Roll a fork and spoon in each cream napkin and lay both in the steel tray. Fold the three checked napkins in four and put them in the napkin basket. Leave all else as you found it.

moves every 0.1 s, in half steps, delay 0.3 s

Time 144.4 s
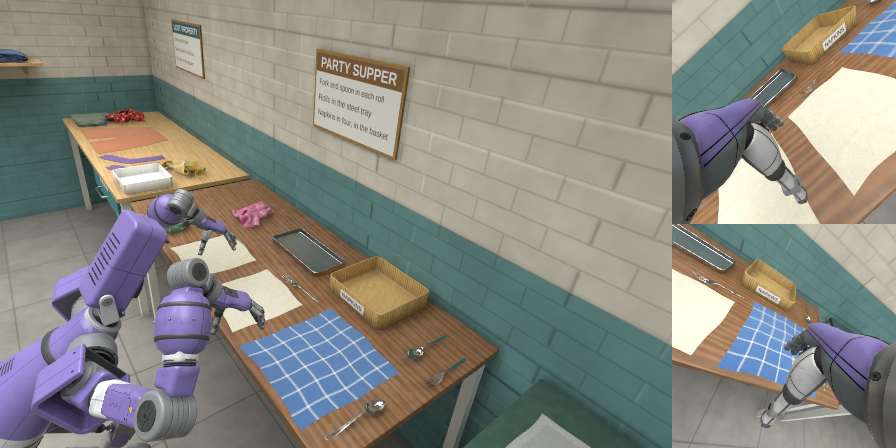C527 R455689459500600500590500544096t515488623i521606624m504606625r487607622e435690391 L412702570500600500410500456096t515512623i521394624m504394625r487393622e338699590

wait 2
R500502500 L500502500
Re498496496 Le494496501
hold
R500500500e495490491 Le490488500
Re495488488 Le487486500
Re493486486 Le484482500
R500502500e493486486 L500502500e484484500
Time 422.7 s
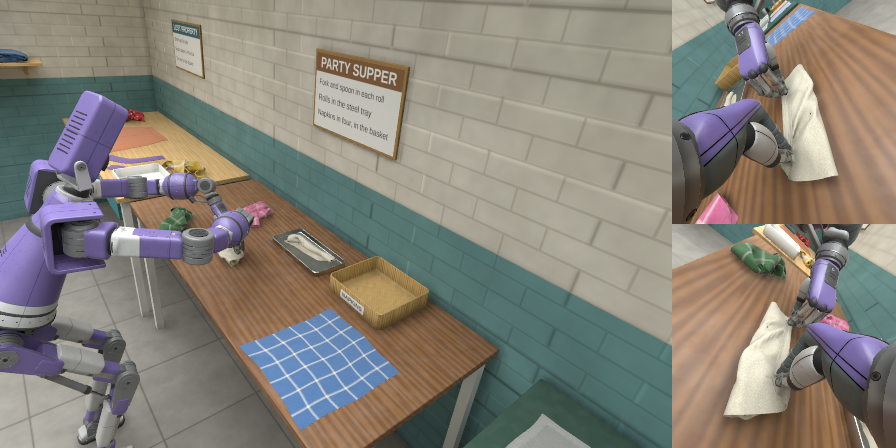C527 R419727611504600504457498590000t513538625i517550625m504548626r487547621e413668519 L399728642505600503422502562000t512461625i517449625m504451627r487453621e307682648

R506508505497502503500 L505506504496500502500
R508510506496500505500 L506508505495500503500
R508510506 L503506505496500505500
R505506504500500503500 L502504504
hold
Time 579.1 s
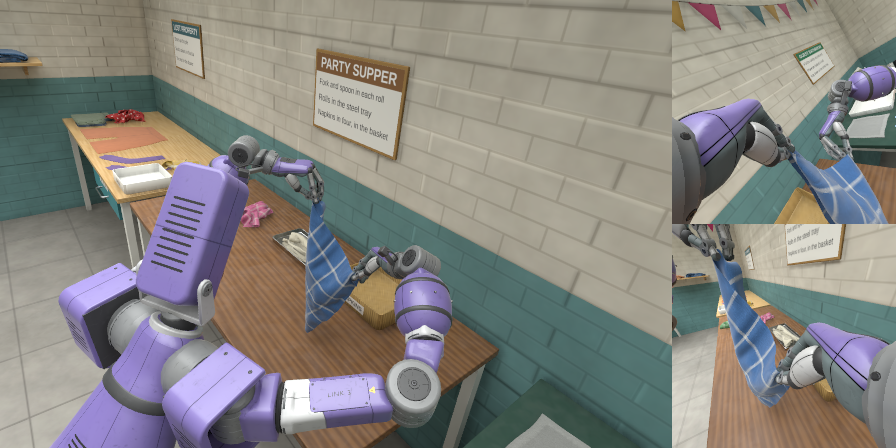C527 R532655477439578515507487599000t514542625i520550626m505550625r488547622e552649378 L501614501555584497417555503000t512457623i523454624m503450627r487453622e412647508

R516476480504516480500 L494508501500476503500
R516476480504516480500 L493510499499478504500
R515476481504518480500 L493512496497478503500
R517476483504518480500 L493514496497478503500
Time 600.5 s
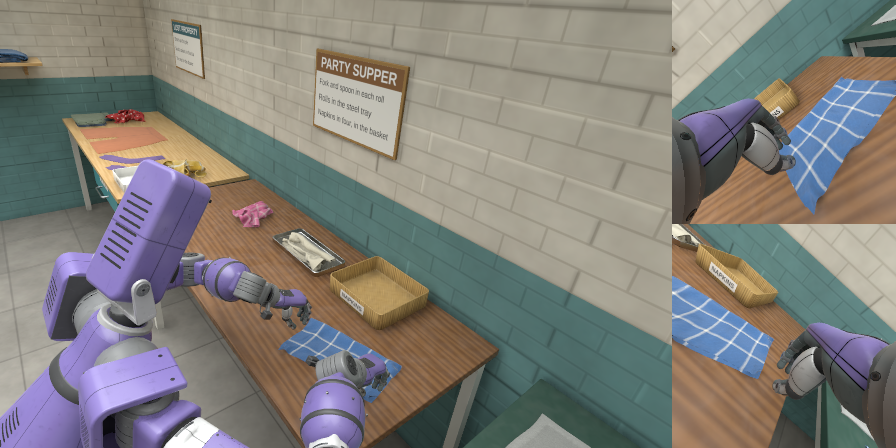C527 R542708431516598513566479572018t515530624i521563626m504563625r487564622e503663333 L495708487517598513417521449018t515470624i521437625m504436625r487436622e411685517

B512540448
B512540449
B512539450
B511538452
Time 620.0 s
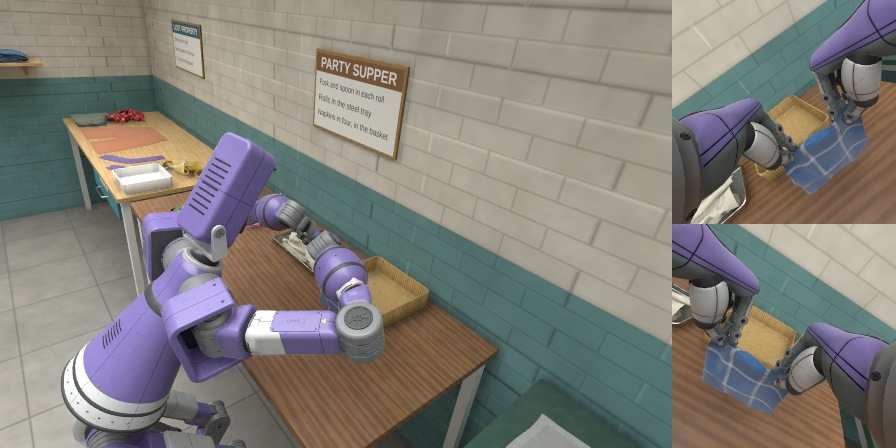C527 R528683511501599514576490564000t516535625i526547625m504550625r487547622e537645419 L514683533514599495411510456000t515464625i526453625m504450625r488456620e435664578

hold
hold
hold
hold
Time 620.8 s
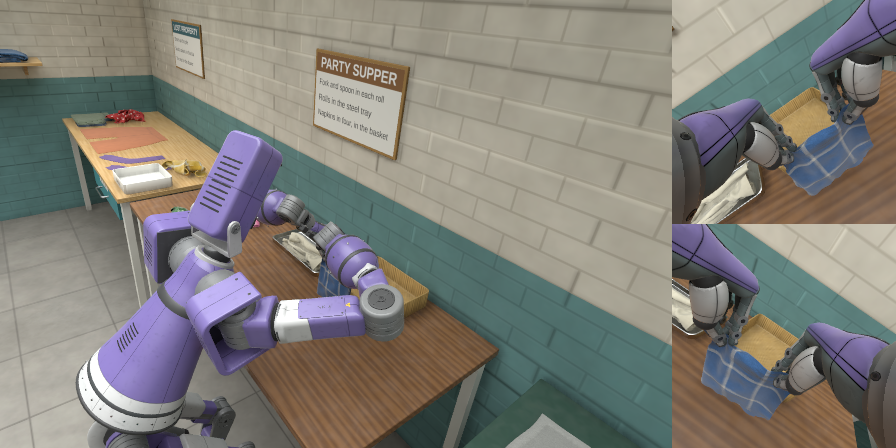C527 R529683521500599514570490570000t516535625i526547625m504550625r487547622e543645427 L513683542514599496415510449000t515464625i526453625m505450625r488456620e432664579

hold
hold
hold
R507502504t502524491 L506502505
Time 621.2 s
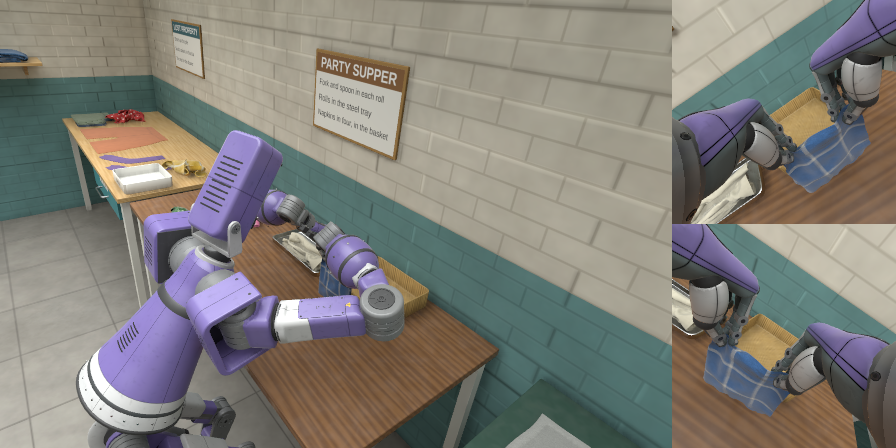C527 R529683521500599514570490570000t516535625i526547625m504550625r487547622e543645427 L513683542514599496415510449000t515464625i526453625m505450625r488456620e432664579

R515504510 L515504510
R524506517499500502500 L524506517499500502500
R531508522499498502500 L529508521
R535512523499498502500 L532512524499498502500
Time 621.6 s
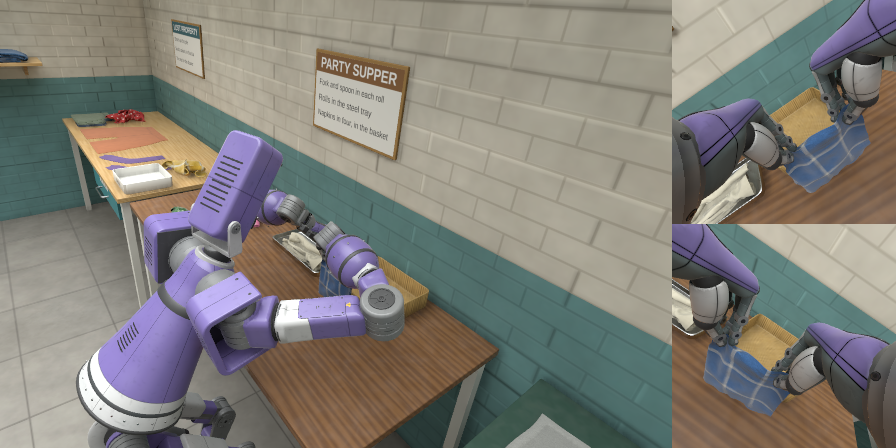C527 R530683521500599514570490570000t516535625i526547625m504550625r487547622e543645428 L514683542514599496415511449000t515464625i526453625m505450625r488456620e432664579

R537514525 L534514525499498502500
R537516525499500502500 L535516526
R535516526499498502500 L535516526499498502500
R534518525499498502500i493489495e500506516 L534518525
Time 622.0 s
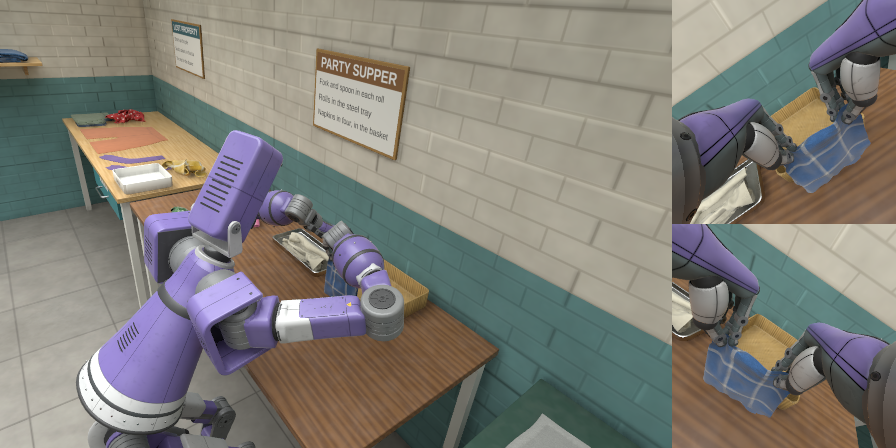C527 R536685526499599513570491571000t516535625i526547625m504550625r487547622e544647430 L520686547513599495415509448000t515464625i526453625m505450625r488456620e435665578

R535520523e500504516 L534520525499500502500
R534522522499500502500i496487494 L532522524499500502500
R532524524497500503500t503523491i502484493 L529522524499500502500
R531526522 L531524522499500502500
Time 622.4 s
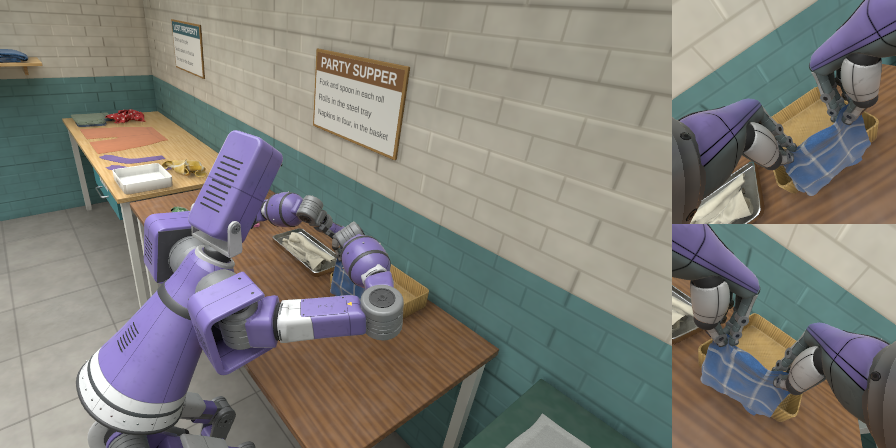C527 R543689531497599512569493572000t514536624i520549625m504549625r487547622e544649434 L527689552512599495415507447000t515464625i526453625m505450625r488456620e438667577

R529528521499500502500i497485493 L531528522499500502500e514504493
R529532521499500502500i499484493 L529532521497500503500
R528532520497500503500 L528532520
R528532520 L526532522499500502500
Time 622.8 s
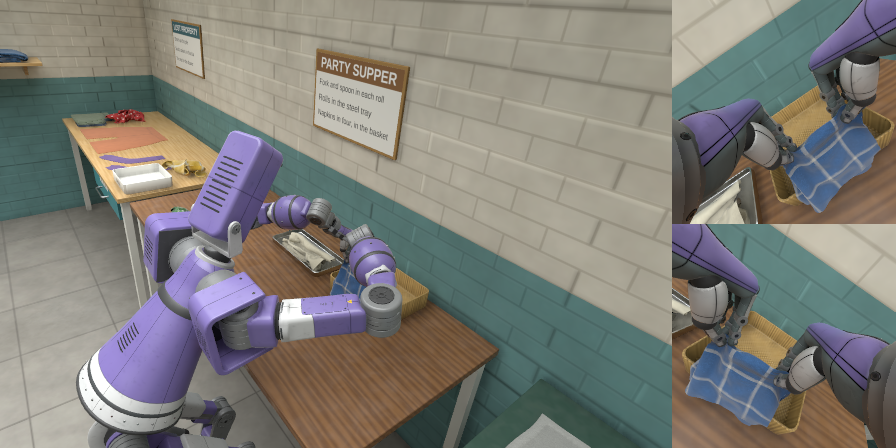C527 R550694536496599511569495572000t515537624i520550626m504548625r487547622e544652438 L534694557510599493415505447000t515464625i526453624m505450625r488456620e441669575

R528532520500500503500 L528532523499500502500
R528532520500500503500 L528532520499500502500
R526532522 L526532522
R526532522 L525532520
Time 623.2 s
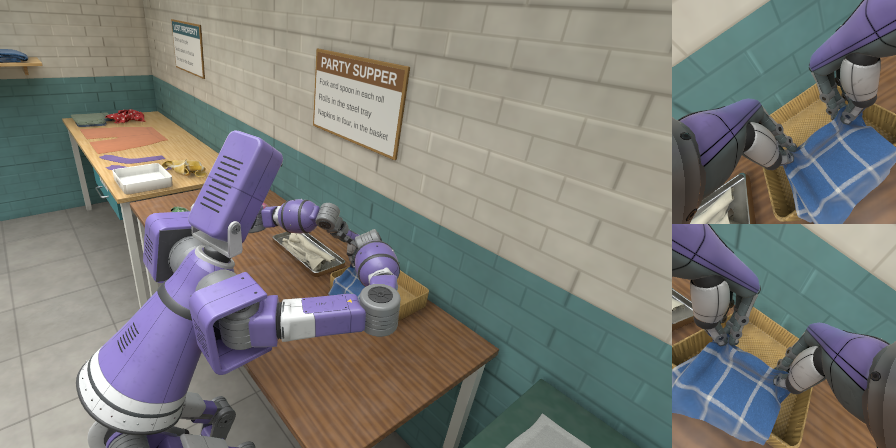C527 R556701540494599509569498572000t517537624i523550626m504548625r487547622e543656443 L540701561508599492415502447000t515464625i526453624m505450625r488456620e444671573

R526534522 L526534522500500500500
R528532520500500500500e494510526 L525534520499500502500
R526532519 L525532520
R525532520499500502500 L525532520
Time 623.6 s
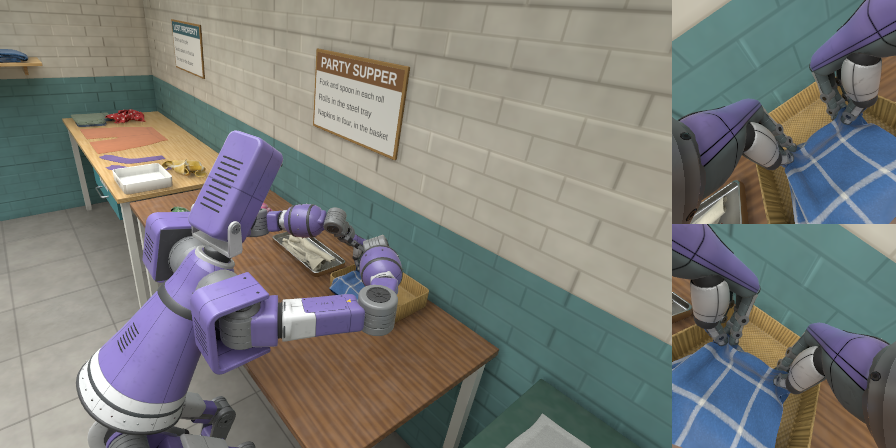C527 R561708545492599509569499572000t517537624i523550626m504548625r487547622e542660448 L545708565507599491415501447000t515464625i526453624m505450625r488456620e448674570

R525534520 L526534522
R526534522 L526534522
R526532519 L525532520
R526534519 L525532520
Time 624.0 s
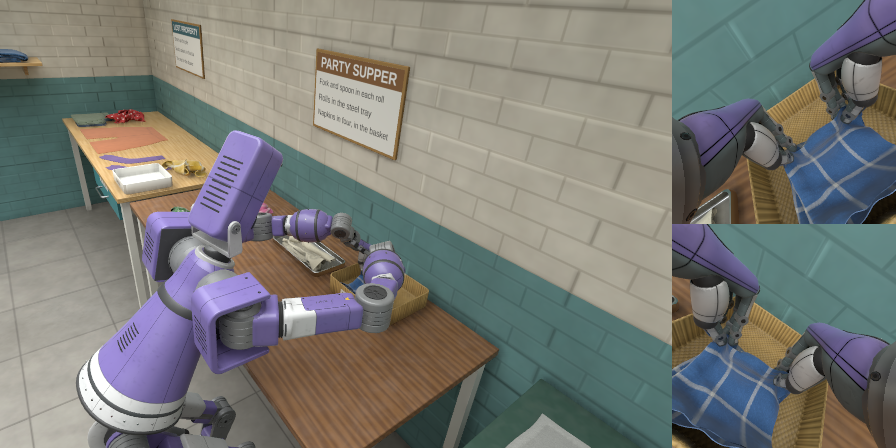C527 R567715549491599508569500572000t517537624i523550626m504548625r487547622e540663454 L550715570506599490415500447000t515464625i526453624m505450625r488456620e452676567

R525532520 L526532519
R523528519 L523530519
R520522516 L520524516
R515518513 L515518513
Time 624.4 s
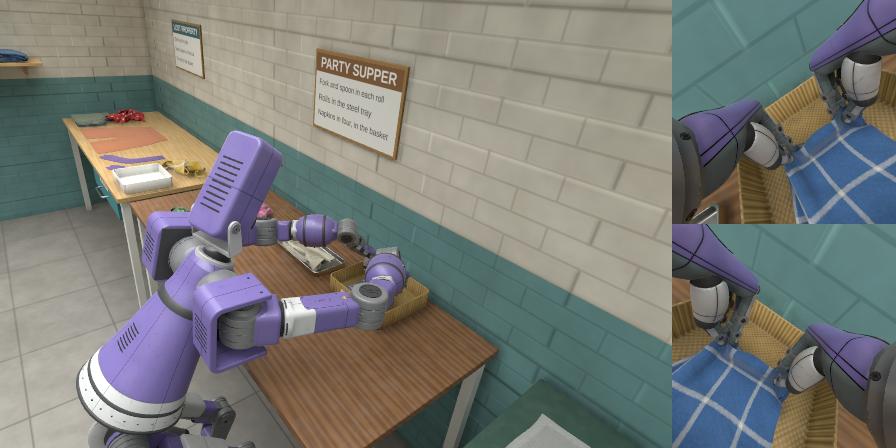C527 R572722553491599508569501572000t517537624i523550626m504548625r487547622e537667461 L556722574506599490415500447000t515464625i526453624m505450625r488456620e458677562

R512514510 L511512509
L506506505
hold
R500500500
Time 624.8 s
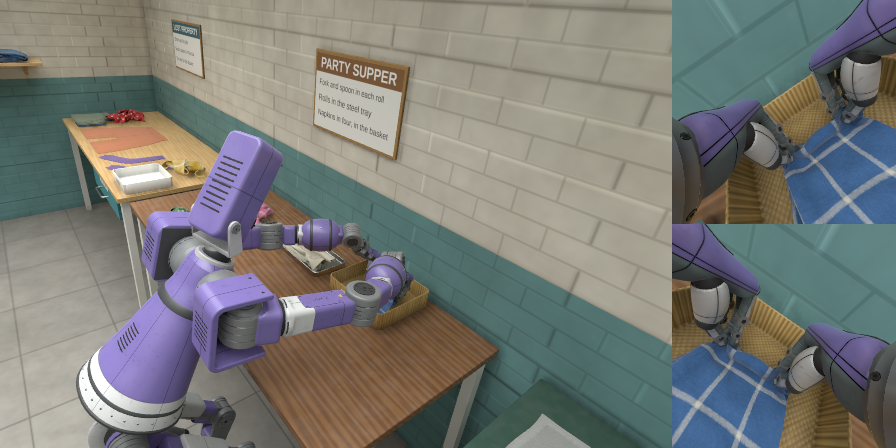C527 R576727556491599508569501572000t517537624i523550626m504548625r487547622e534670467 L560727577506599490415500447000t515464625i526454624m505450625r488456620e462678558

hold
Ri496485493 Lr500499500
Rt500515495i497493497m500501499r500505500 Lt502484494i495505497m499501498r499494501
Rt499501499i498506500m500511501r500512500 Lt501499498i496492501m499490500r499486502
R502500501500502497500t499490500i499511500m500514501r499519500 L500500503499498502500t501509500i497481502m500483501r499483501
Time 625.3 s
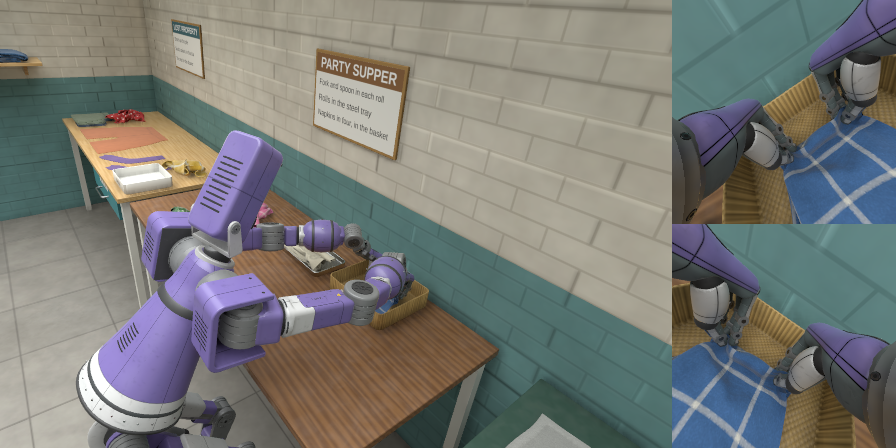C527 R577727557491599508569500572000t517537624i523550626m504548625r487547622e534670467 L560727577506599490415500447000t515464625i526454624m505451625r488456620e462678558

Rt499487500i499516500m501514500r500515500 Lt502511500i498485500m500484501r500483501
Ri499514500m500510500 Li498484498m500491500
R502500501t500496500i499507500r501503500 Lt500504500i499492499
L502498501500500497500i500496500
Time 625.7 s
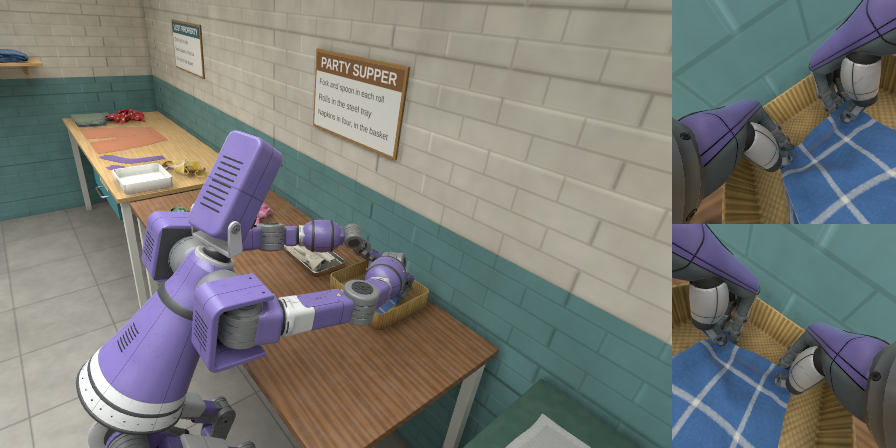C527 R577727557493599508570500571011t516533624i522558626m504560625r487562622e534670467 L560727578506599490416500446013t515468624i522442627m504438625r487440621e463677557

R503498503501500498500 L503498503
R503498503503500497500 L505498504503500497500i500501500
R505496504503500497500 L506496502
R505496504 L505496504503500497500
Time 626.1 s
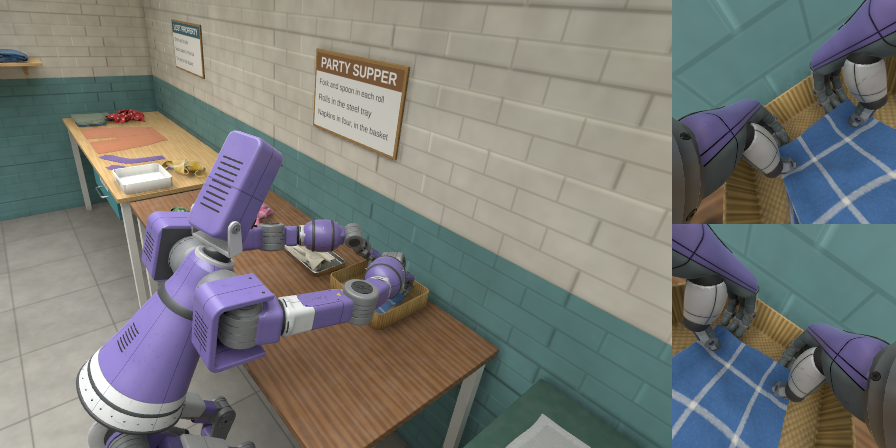C527 R577727557493599508570499571027t515526624i521568626m504568625r488567622e534670467 L561727578507599490416500446027t515474624i521432625m504432625r487432622e463677557

R506496505501500498500 L506496505
hold
R502500501501500498500
hold
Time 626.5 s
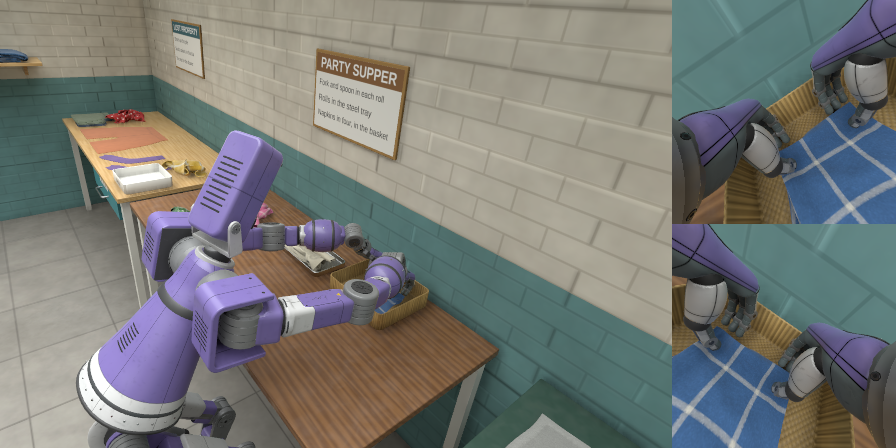C527 R578726558494599509570497571027t515526624i521568626m504568625r488567622e534670468 L562726579509599492416503446027t515474624i521433625m504432625r487432622e463677557

hold
R502488501 L502488501501502498500
R503476503501500498500 L503476503504502498500
R504462501504500495500 L502462504507502495500e492480516
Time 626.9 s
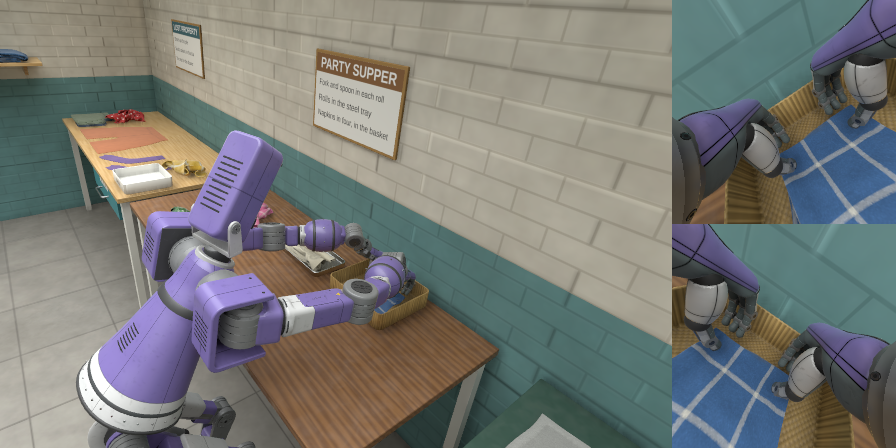C527 R579726558495599510570496571027t515526624i521568626m504568625r488567622e534670468 L562726579509599492416503446027t515474624i521433625m504432625r487432622e463677557

R501454498504500495500 L499454502507502495500
R495444491501502496500e516464474 L491444498505502497500
R490440484501502496500e520460470 L484440492504500498500
R485442477501500496500 L474442491504500498500
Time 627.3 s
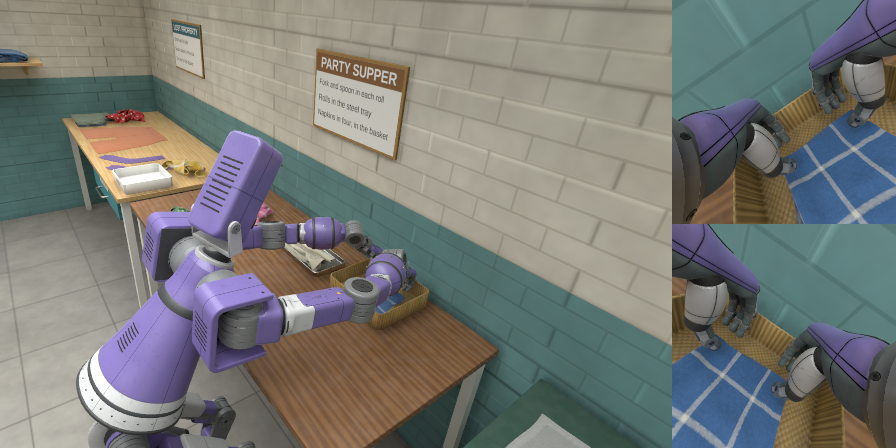C527 R579720559497599512570494571027t515526624i521568626m504568625r488567622e535667466 L563720580511599495415507448027t515474624i521433625m504432625r487432622e462674560

R480446474501500496500 L469446487504500498500
R478458469500500497500 L465460487503500500500
R480470468500500497500 L465470487502500501500
R478478464497500497500 L462478487503500503500
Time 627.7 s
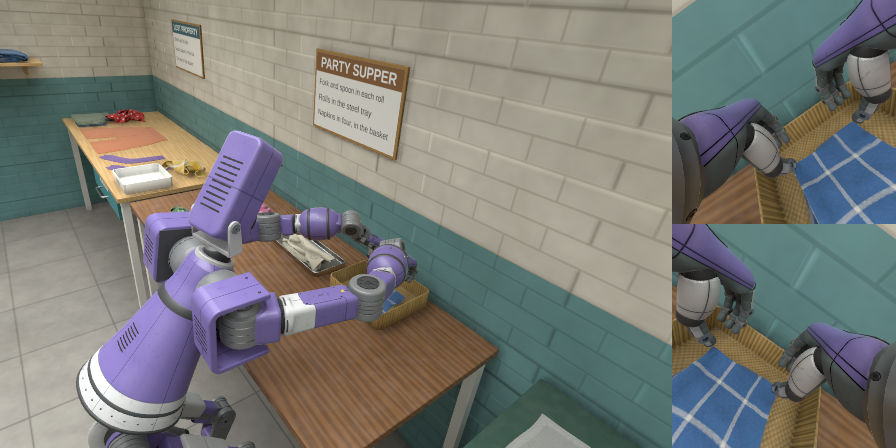C527 R577708555501599513570490571027t515526624i521568626m504568625r488567622e539659458 L559708578513599498415510448027t515474624i521433625m504432625r487432622e456670566

R476482463 L459480484
R473482460 L453482482502500501500
R471484456498500499500e510484454 L450484482502500501500
R470484452e508480452 L447486483
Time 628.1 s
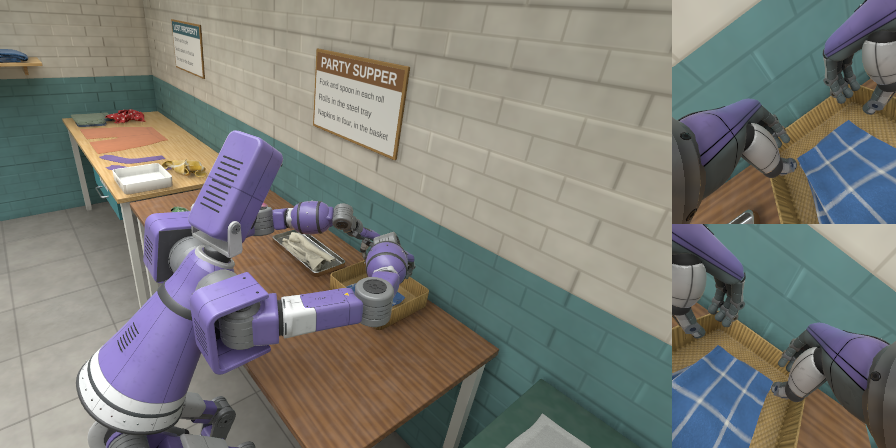C527 R572702548503599512570489571027t515526624i521568626m504568625r488567622e542656449 L551702575513599501415511448027t515474624i521433625m504432625r487432622e449669571

R468488448497500497500 L443488482500500503500
R465490445 L438490478502500504500
R463492444497500500500 L437492477
R466494447497500500500 L440494479e454494519
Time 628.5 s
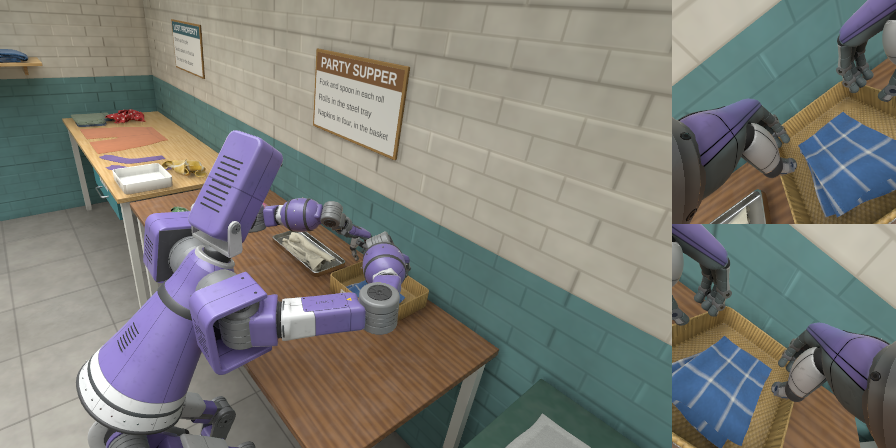C527 R566698538505599511570489571027t515526624i521568626m504568625r488567622e544653438 L540699572512599502415512448027t515474624i521433625m504432625r487432622e440669576

R470496452 L446498481500500503500
R476498463 L459498484
R483498473 L470500489
R491500485 L485500496
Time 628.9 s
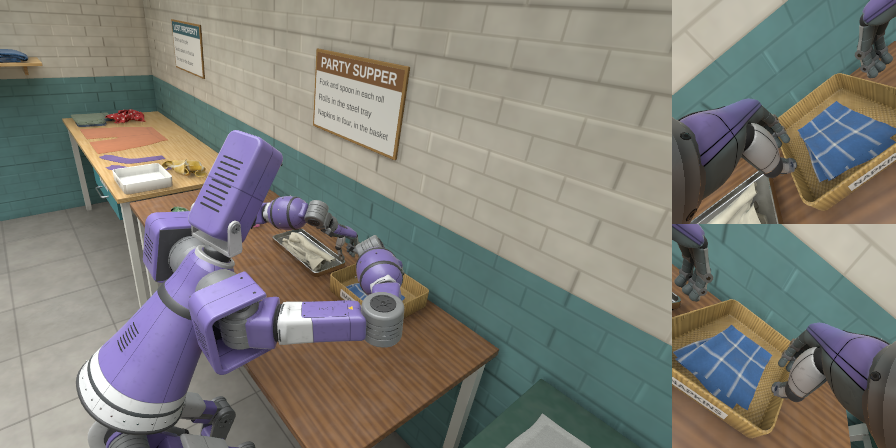C527 R559697527506599510570489571027t515526624i521568626m504568625r488567622e544653428 L527697567511599503415511448027t515474624i521433625m504432625r487432622e430669579

L496502499502500501500
L500500500
L500500500500500500500
hold
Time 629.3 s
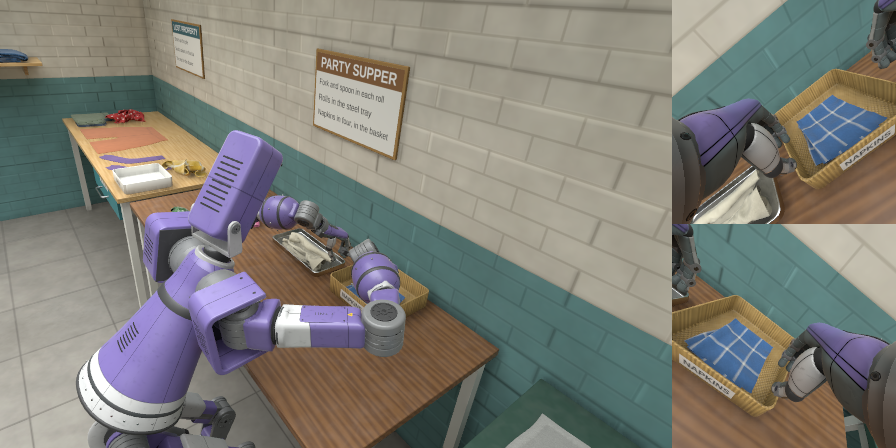C527 R556697522506599509570489571027t515526624i521568626m504568625r488567622e544653424 L522697565510599503415511448027t515474624i521433625m504432625r487432622e428669580

B500501500
B500503500
B499505500
B499506500
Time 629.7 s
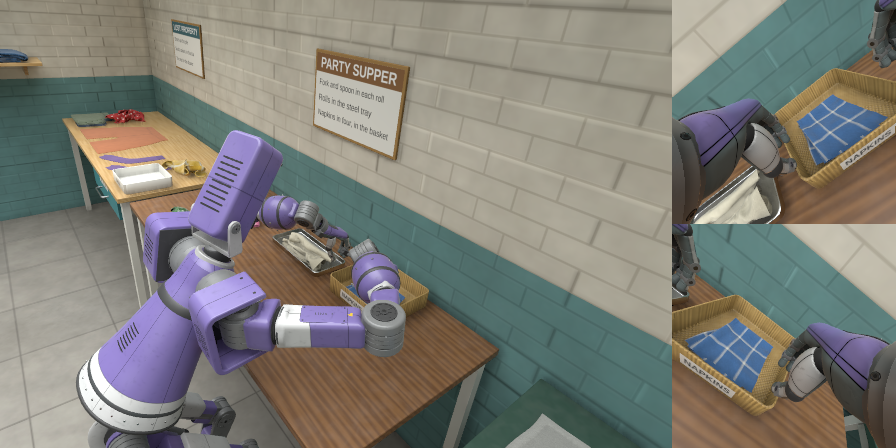C527 R556697522505599509570490571027t515526624i521568626m504568625r488567622e544653424 L522697565510599504415511449027t515474624i521433625m504432625r487432622e428669580

B500508500
B500510500
B500513500
R499500502498500499500 B499514500
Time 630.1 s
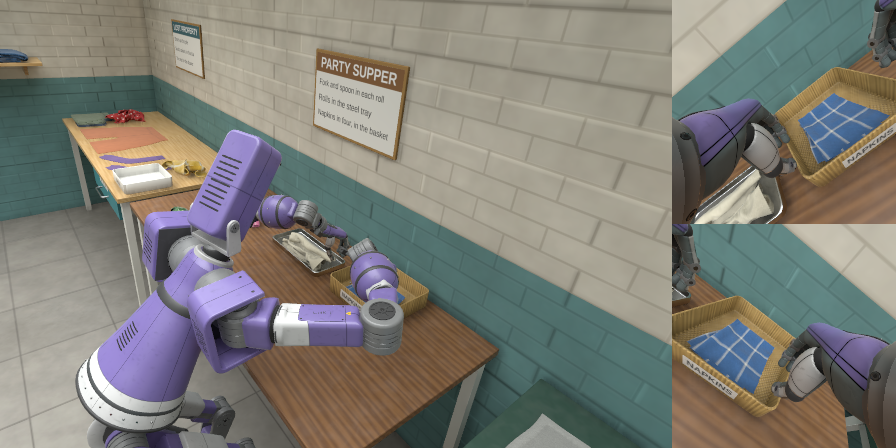C527 R554697523505599509570490571027t515526624i521568626m504568625r488567622e542653426 L520697567510599504415511448027t515474624i521433625m504432625r487432622e426669582

B499516500
B499518500
B499519500
B499521500
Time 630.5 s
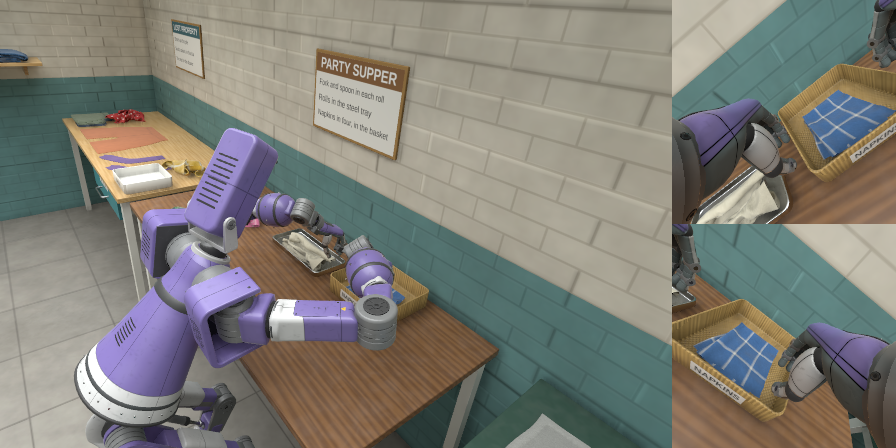C527 R551697528506599509570490571027t515526624i521568626m504568625r488567622e539653431 L517697571510599504415511448027t515474624i521433625m504432625r487432622e422669587

L500500500 B499523501
B499525501
B499525500
B499527500
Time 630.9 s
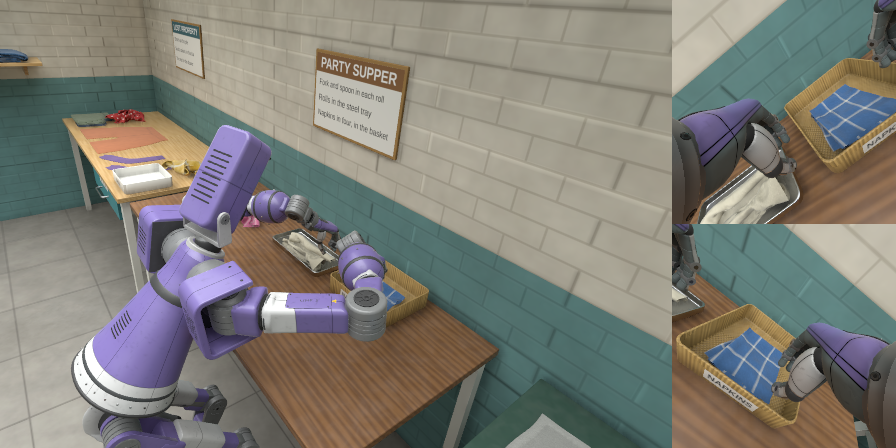C527 R546697534506599509570490571027t515526624i521568626m504568625r488567622e533653438 L511697577510599504415511448027t515474624i521433625m504432625r487432622e416669593

B499529500
B499530500
B499532500
B499532501
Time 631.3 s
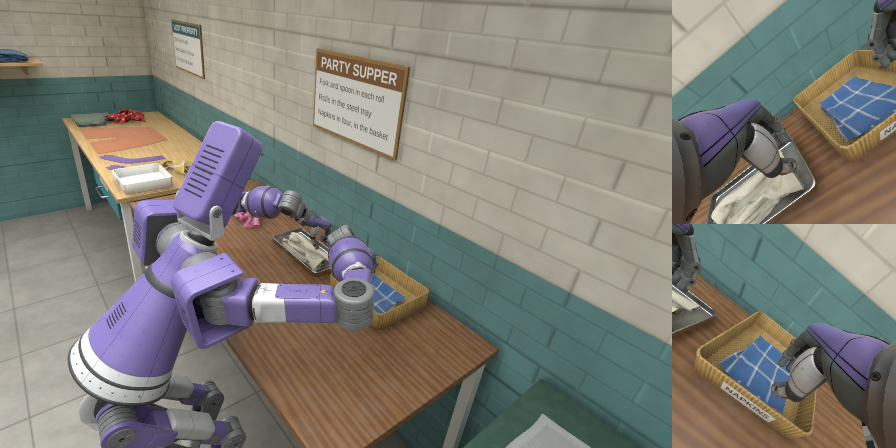C527 R538697542506599509570490571027t515526624i521568626m504568625r488567622e526653446 L504697586510599504415511448027t515474624i521433625m504432625r487432622e409669602

B498533501
B498535500
B498537500
B499538500
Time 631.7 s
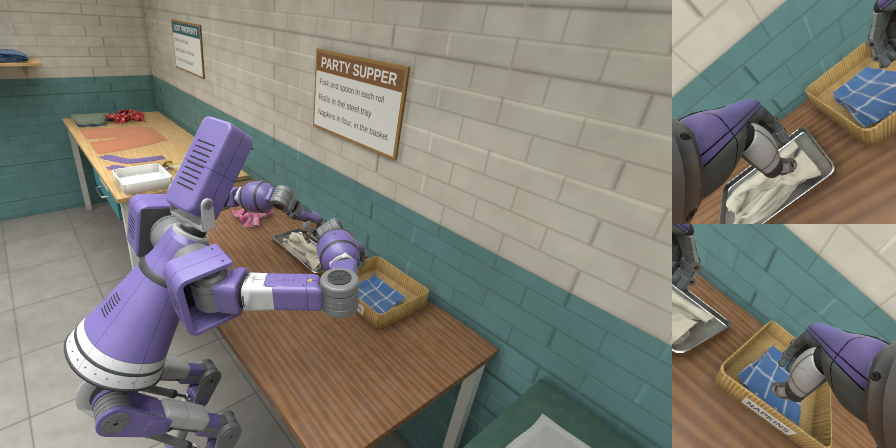C527 R530697553506599509570490571027t515526624i521568626m504568625r488567622e517653457 L495697596510599504415511448027t515474624i521433625m504432625r487432622e400669612

B499538501
B498539500
B498540500
B498540500
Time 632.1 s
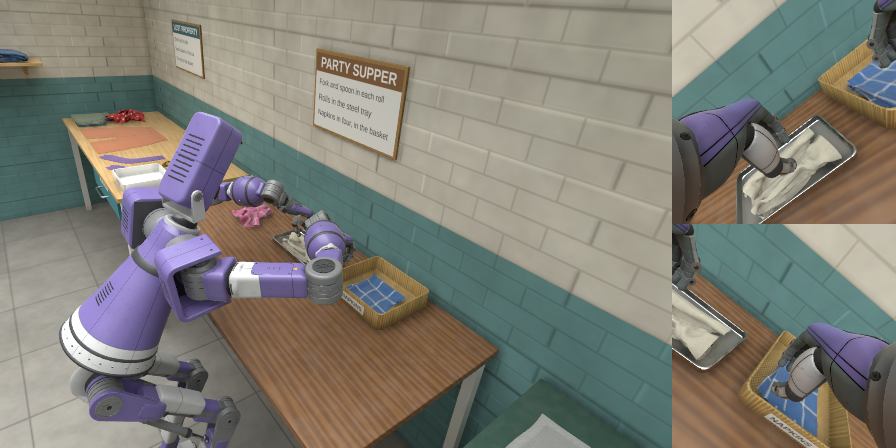C527 R520697565506599509570490571027t515526624i521568626m504568625r488567622e507653469 L485697608510599504415511448027t515474624i521433625m504432625r487432622e390669624

B498541501
B498542501
B499542501
B499541500
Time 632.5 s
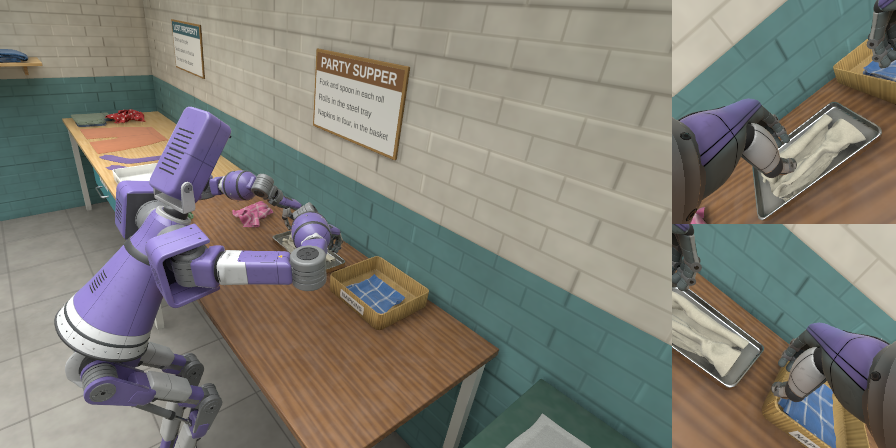C527 R509697577506599509570490571027t515526624i521568626m504568625r488567622e496653482 L474697620510599504415511448027t515474624i521433625m504432625r487432622e379669637

B498542500
B498543500
B498543501
B498543501
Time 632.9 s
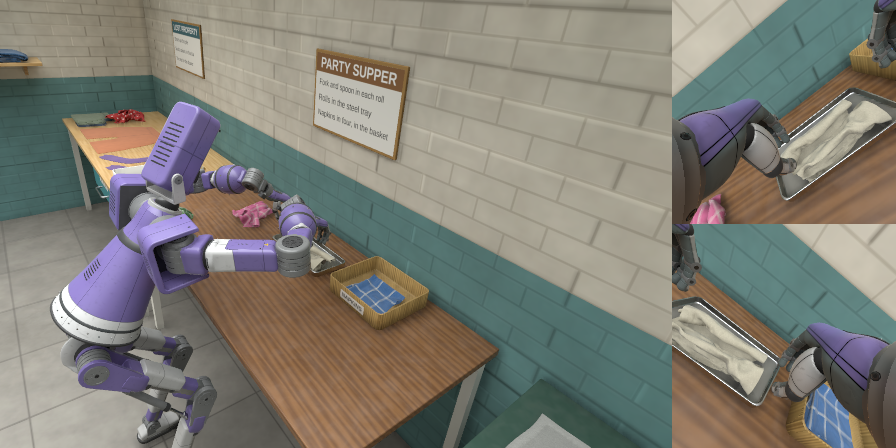C527 R497697591506599509569490571027t515526624i521568626m504568625r488567622e484653495 L463697634510599504415511448027t515474624i521433625m504432625r487432622e367669650

B498543500
B498542500
B498541500
B498541501
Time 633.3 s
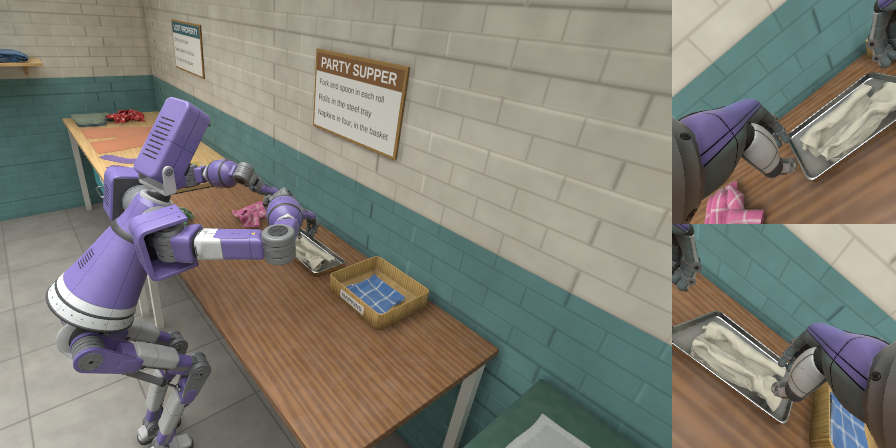C527 R485697605506599509569490571027t515526624i521568626m504568625r488567622e472653509 L451697648510599504415511448027t515474624i521433625m504432625r487432622e355669664

B499540501
B499540500
B498540500
B498540500
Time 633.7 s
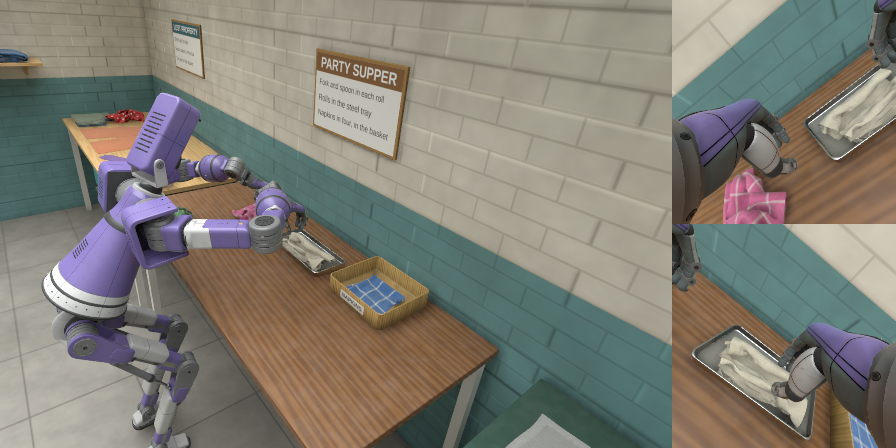C527 R473697618506599509569490571027t515526624i521568626m504568625r488567622e461653523 L439697661510599504415511448027t515474624i521433625m504432625r487432622e343669677

B498538501
B499538500
B499536500
B499536500
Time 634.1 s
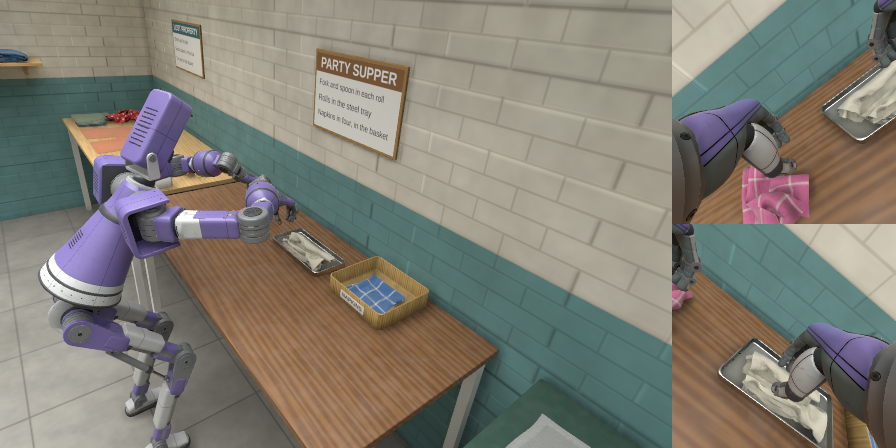C527 R462697631506599509569490572027t515526624i521568626m504568625r488567622e450653535 L428697674510599504415511448027t515474624i521433625m504432625r487432622e332669689

B498534501
B498533501
B498531500
B499530500
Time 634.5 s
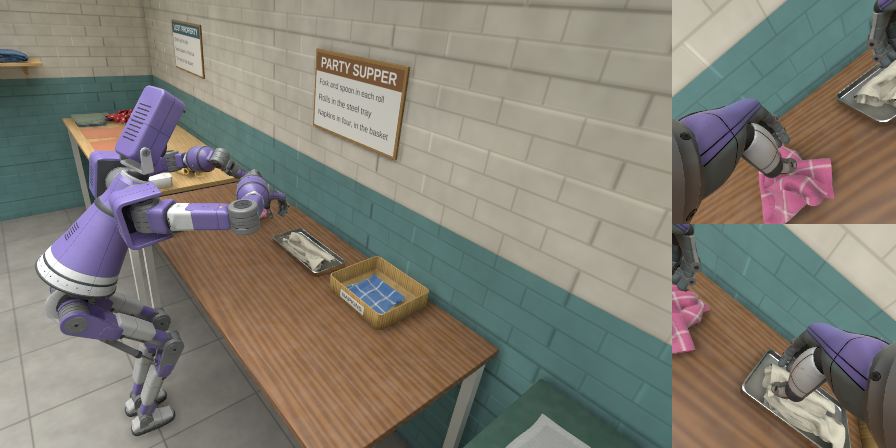C527 R452697643506599509569490572027t515526624i521568626m504568625r488567622e440653547 L418697686510599504415511448027t515474624i521433625m504432625r487432622e322669701

B499530500
B499528500
B499526500
B499525501
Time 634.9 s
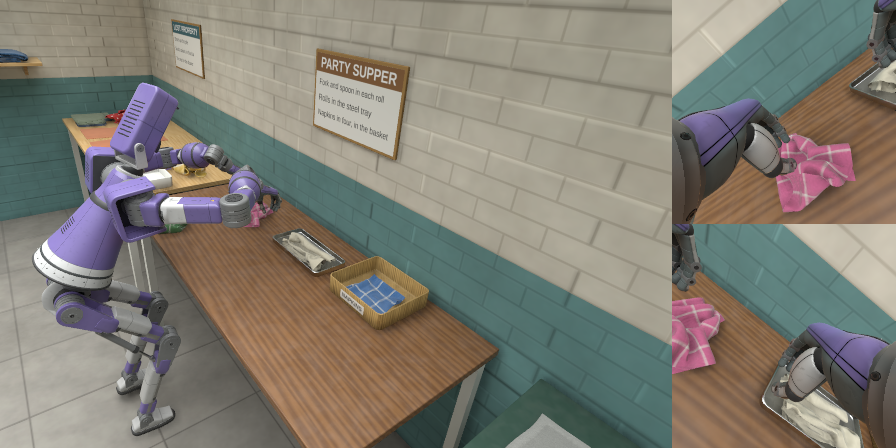C527 R444697653506599509569490572027t515526624i521568626m504568625r488567622e432653557 L409697696510599504416511448027t515474624i521433625m504432625r487432622e314669711

B499523501
B499522500
B499521500
B499519500
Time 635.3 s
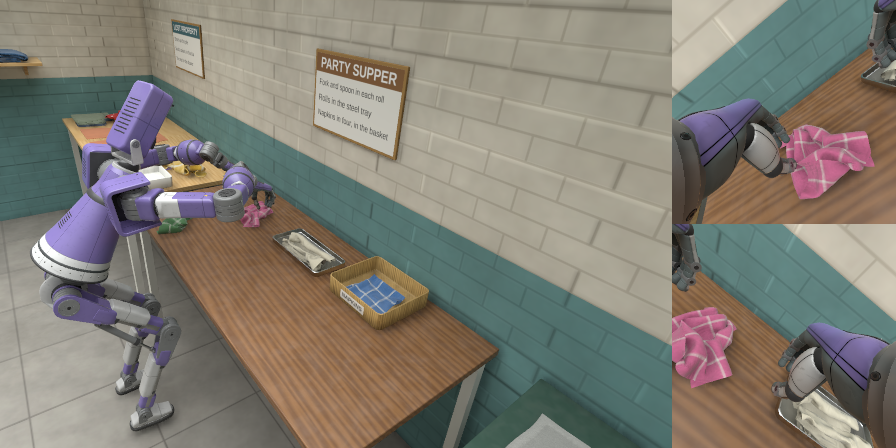C527 R436697661506599509569490572027t515526624i521568626m504568625r488567622e425653565 L402697704510599504416511447027t515474624i521433625m504432625r487432622e307669719

B499517500
B499514500
B500512500
B500511500
